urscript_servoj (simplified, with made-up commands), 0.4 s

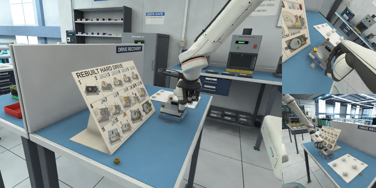R joints -6 16 130 -73 55 115, 510 -91 53, 1 -3 -100, 22 -97 3, 0, tips 23 51 154, 27 82 157, 9 62 97, -14 57 87, -30 57 78. Torso joints 590. Base. Camera 341 657 369, 43 -85 -31, -88 -47 4
servoj([-0.1050, 0.2716, 2.2649, -1.2760, 0.9514, 2.0089])
rq_move(255)
set_thumb([0.023, 0.051, 0.154])
set_index([0.027, 0.082, 0.157])
set_middle([0.009, 0.062, 0.097])
set_ring([-0.014, 0.057, 0.087])
set_little([-0.030, 0.057, 0.078])
set_torso([0.590])
set_base([0.000, 0.000, 0.0000])

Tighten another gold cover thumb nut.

servoj([-0.0705, 0.5171, 1.8741, -0.9589, 1.5209, 2.1332])
set_thumb([0.029, 0.075, 0.141])
set_index([0.030, 0.059, 0.142])
set_middle([0.009, 0.062, 0.091])
set_ring([-0.015, 0.059, 0.081])
set_little([-0.030, 0.059, 0.073])
set_base([0.000, 0.000, -0.0003])
